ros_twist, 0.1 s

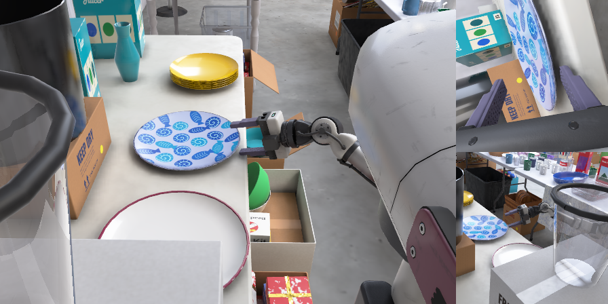R 797 279 49, 33 89 -32, -11 -30 -95, 70. Camera -80 298 630, 81 1 -58, 1 -100 0

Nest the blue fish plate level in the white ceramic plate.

twist: {linear: {x: 0.004, y: 0.012, z: -0.023}, angular: {x: 0.00, y: 0.00, z: 0.00}}
gripper: {position: 0.070}
